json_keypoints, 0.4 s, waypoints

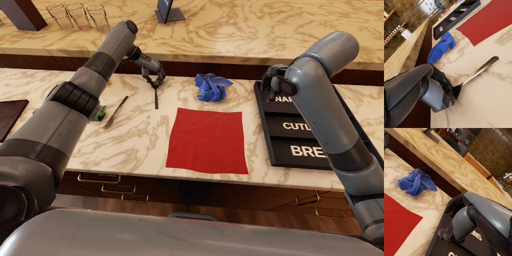R 535 -220 142, -1 0 -100, 100 1 -1, 41, tips 17 18 124, 26 75 124, 6 75 124, -15 75 121. L 702 232 21, 0 1 -100, -16 99 1, 15, tips 17 -31 123, 25 -61 124, 6 -64 124, -14 -58 121. Base. Head 5 56. Camera 122 6 510, 56 5 -83, 8 -100 0
{"right": {"points": [535.7, -220.4, 261.5, 504.6, -220.2, 141.7, 565.1, -219.8, 141.3], "thumb": [16.7, 18.2, 123.8], "index": [26.1, 75.4, 124.4], "middle": [5.6, 75.1, 124.5], "ring": [-15.1, 75.2, 120.7]}, "left": {"points": [701.9, 231.0, 140.8, 699.6, 249.4, 21.0, 705.1, 215.1, 20.7], "thumb": [17.5, -31.1, 122.6], "index": [24.8, -60.7, 123.7], "middle": [5.6, -63.8, 123.7], "ring": [-13.6, -58.3, 120.7]}, "base": [0.0, 0.0, 0.000], "head": [0.083, 0.974]}

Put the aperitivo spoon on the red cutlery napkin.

{"right": {"points": [535.4, -220.5, 261.7, 504.6, -220.2, 141.9, 564.7, -219.8, 141.5], "index": [26.3, 75.4, 124.4], "ring": [-14.7, 75.2, 120.7]}, "left": {"points": [702.0, 231.1, 150.9, 699.9, 248.6, 31.1, 705.1, 216.0, 30.8], "thumb": [16.7, -30.4, 123.3], "index": [24.7, -61.6, 124.4], "middle": [5.6, -63.8, 124.6], "ring": [-13.6, -56.3, 120.7]}}
